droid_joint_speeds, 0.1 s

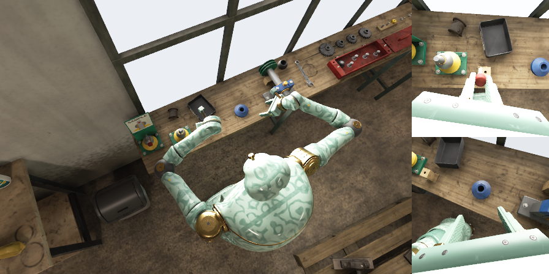R joints -32 82 39 131 -119 76 -14, 405 -359 165, 42 24 -87, 49 -87 -1, 76. L joints 83 12 -75 102 97 -121 -73, 495 -16 172, 39 -8 -92, -28 -96 -4, 22. Torso joints 336. Base. Camera 107 278 1355, 26 -21 -94, -54 -84 4

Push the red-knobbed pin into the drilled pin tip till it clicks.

[0.00, 0.00, 0.00, 0.00, 0.00, 0.00, 0.00, 0.31, -0.27, 0.42, -0.23, 0.88, -1.00, 0.04, 0.41, 0.89, 0.000, 0.000, 0.000, 0.00]
